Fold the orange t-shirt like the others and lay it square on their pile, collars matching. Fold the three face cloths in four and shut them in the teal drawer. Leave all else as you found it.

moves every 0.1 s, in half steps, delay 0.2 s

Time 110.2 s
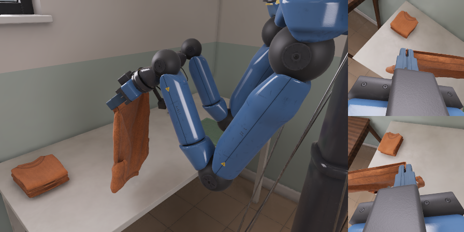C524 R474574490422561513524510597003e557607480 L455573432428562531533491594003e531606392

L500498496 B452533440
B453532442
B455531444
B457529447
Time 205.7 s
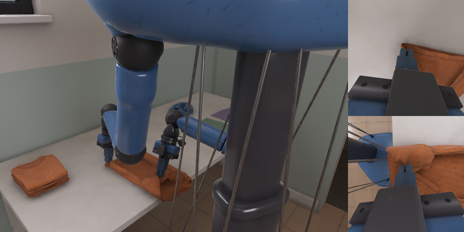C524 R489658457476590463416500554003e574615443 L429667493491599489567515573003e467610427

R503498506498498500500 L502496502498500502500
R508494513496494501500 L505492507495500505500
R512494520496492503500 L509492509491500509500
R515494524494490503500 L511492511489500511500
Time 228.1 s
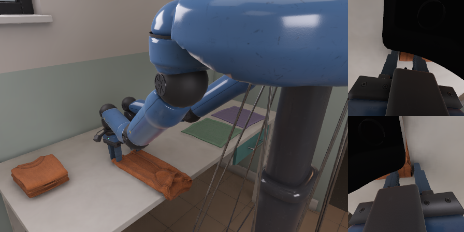C524 R455670525510599490425514565034e520603494 L436670502510599491575487435034e471603440

L500506500
R500502500500500500497 L500506500500500500496
R500502500 L502506498
R502502498500500500493 L504506497500500500493
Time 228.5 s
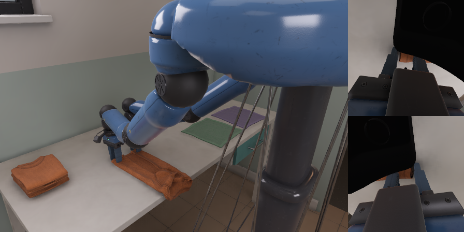C524 R455671525510599490425514565034e520603494 L436671502510599491575486435034e471603440

L504504497
R504500497500500500489 L502500496500500500495
L504502497
R502502496500500500495 L504502497500500500496
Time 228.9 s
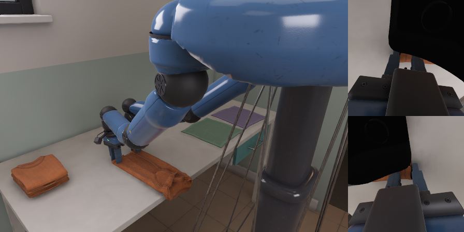C524 R456671525510599490425514565023e520603494 L436672502510599491575486435022e472604440

R504506497
R504504497500500500497 L502504496500498500496
R502502498 L502506496
R502502498500500500496 L504508497500500500496
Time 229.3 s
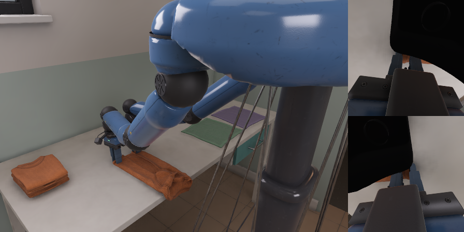C524 R456672524510599490425514565015e521604493 L437672501510599491575486435014e472604439

R504504499
R502504498500500500497 L502506496500500500497
R502504498 L504506497
R502504496500500500497 L504506497498500500497
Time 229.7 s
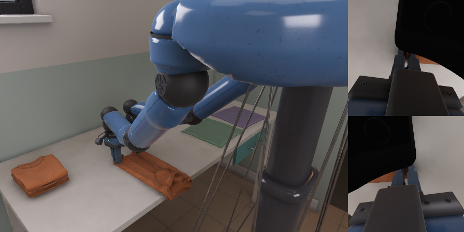C524 R457672524510599490425514565008e521605493 L437672501510599491575487436008e472605439

R504504497
L502504496
R504506499500500498500
R504506497 L502504496
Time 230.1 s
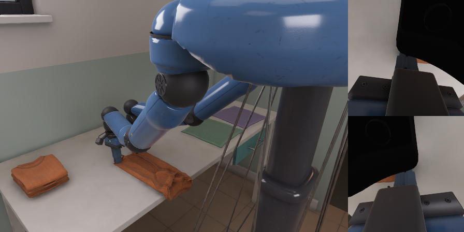C524 R457672523509599490425513565003e522606492 L438672501510599491575486436004e473606438

hold
L502506498
hold
hold
hold
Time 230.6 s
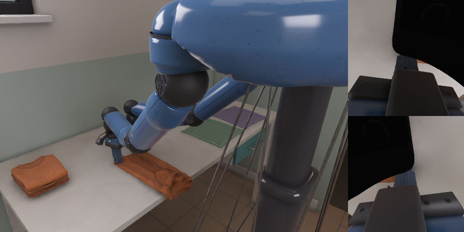C524 R458672523510599491425514565003e522606492 L438672500510599491575487436004e473606438

R504498499500500500500 L502498498502502500500
R504488497502502502500 L502488496502504500500
R504476497503504504500 L502476496504504502500
R504468497505504505500 L505466495505504505500
R507466495509502507500 L507466495509502509500
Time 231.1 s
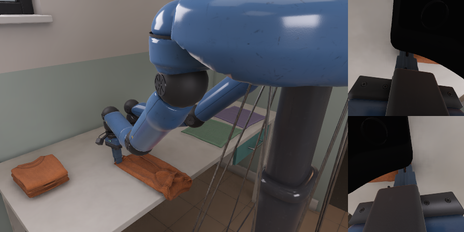C524 R458671523509599491425513565003e524608491 L438671500510599491574487435003e474608436

R507466493511500511500 L507466495511502511500
R509468491510500513500 L509468491510500513500
R511470489511500511500 L511470489510500513500
R511476491509500509500 L511478491509500509500
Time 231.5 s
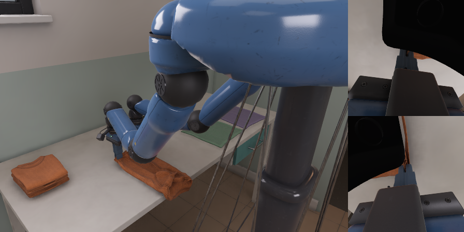C524 R459664522503600497426504567003e529613488 L440664499503600498574496432003e478613431

R509484493505500507500 L507486493505500505500
L504494497502500502500
L500498500
hold
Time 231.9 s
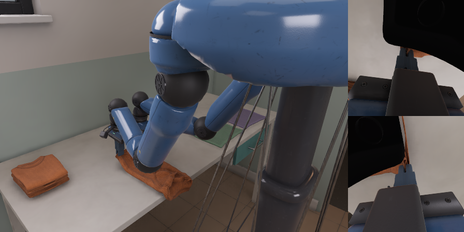C524 R462659520495600504426494567003e535618484 L442659497496600505574506433003e482617426

hold
R504488497503500504500 L504488497503500504500
R509474491509500509500 L509474491507500509500
R514466486513500512500 L516466486510500513500
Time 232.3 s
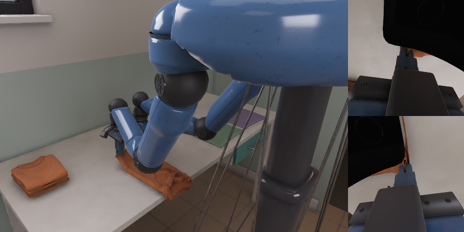C524 R462659520495600504426494567003e535618484 L442659497496600505574506433003e482618426

R518460482512500514500 L520462484512500516500
R523462479514500516500 L523462481514500516500
R525466479516500516500 L523466481514500516500
R525470477516500516500 L525470479516500518500
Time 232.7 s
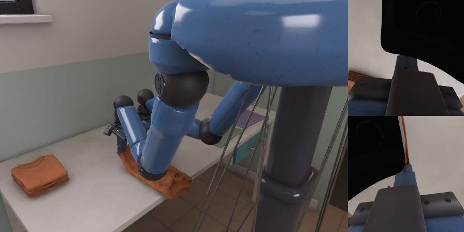C524 R464651517487598512427482566003e541622480 L445652494486598512573518434003e487622420

R527472475514500518500 L527472477516500518500
R523478479512500514500 L523478481512500514500
R518486486509500509500 L516486486507500509500
L507494493503500504500
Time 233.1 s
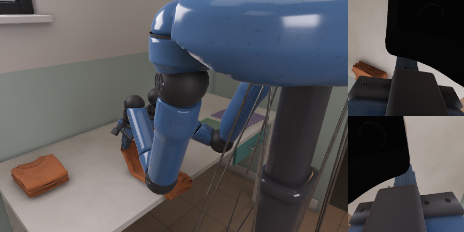C524 R470644512474594524431465563003e552627473 L450644489474593524569536437003e494627410

R500500498
R498502500500500500500
R500500500
hold
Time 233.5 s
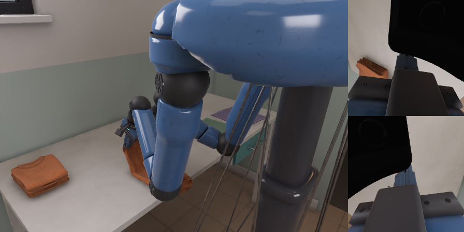C524 R472643510470591527432459561003e556628471 L452643487470591528567541438003e496628406

B494500500
B482499500
B467498500
B454498501
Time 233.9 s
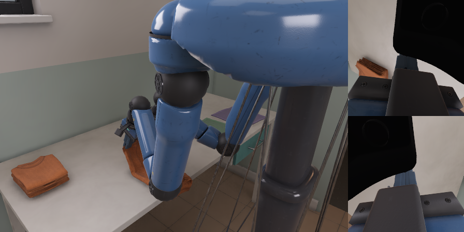C524 R473643509470591527432459561003e556628471 L452643487470591527568540438003e497628406

L511492493 B446497501
B445497501
B450497501
B460498501
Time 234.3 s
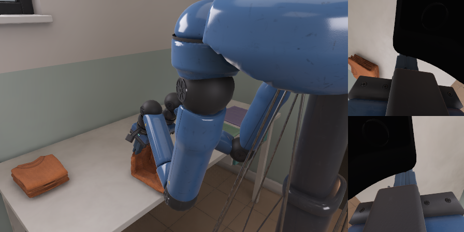C524 R487643497470591527432459561003e571628459 L467643475470591527568540438003e511628394

B474499500
B490499500
hold
hold
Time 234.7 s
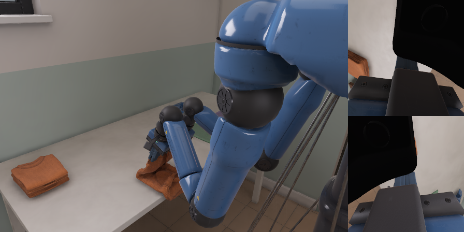C524 R502642485469591528432459561003e585628447 L482642462469591528568541439003e526628382

hold
hold
hold
hold
